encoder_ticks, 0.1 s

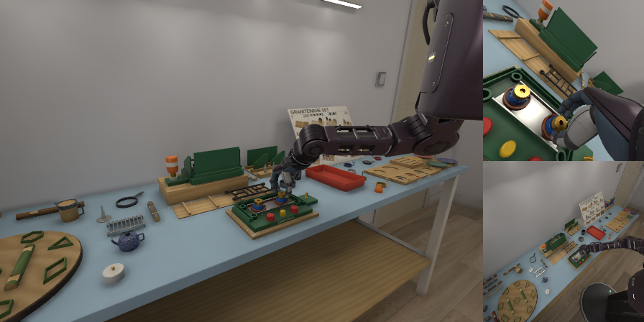R joints -6 45 -19 116 6 -72 64, 397 -287 58, 0 0 -100, 89 -46 0, 31, tips 11 17 104, 20 61 105, 5 60 105, -8 35 50, -18 34 46. Torso joints 752. Base. Camera 144 316 355, 52 -80 -29, -84 -55 -1
1978,2561,1827,3370,2119,1227,2774,31,11,17,104,20,61,105,5,60,105,-8,35,50,-18,34,46,752,0,0,2048

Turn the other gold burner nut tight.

1967,2615,1817,3363,2176,1321,2710,30,12,18,104,20,60,105,5,60,105,-8,35,53,-18,33,46,752,0,0,2048
